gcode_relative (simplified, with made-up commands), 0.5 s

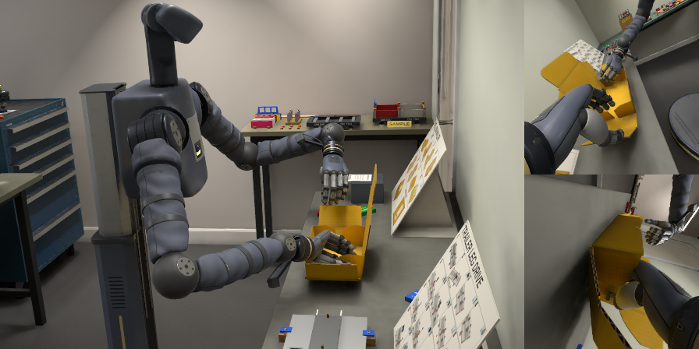R 500 -97 43, 88 7 -46, -6 100 5, 0, tips 14 40 124, 22 54 125, 4 52 126, -12 52 121, -27 50 110. L 450 188 123, -15 -27 -95, -14 96 -24, 50, tips 15 -14 124, 21 -79 126, 4 -79 126, -13 -80 121, -28 -82 109. Base. Camera 447 -1646 736, -9 96 -28, 100 8 -6

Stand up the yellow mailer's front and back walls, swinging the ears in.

T1 M100 (thumb) -0.8 -1.0 0.2
T1 M100 (index) 0.5 1.1 0.3
T2 G91 G1 X4.0 Y76.1 Z-36.3 A-5.8 B2.1 C22.7 S50.1
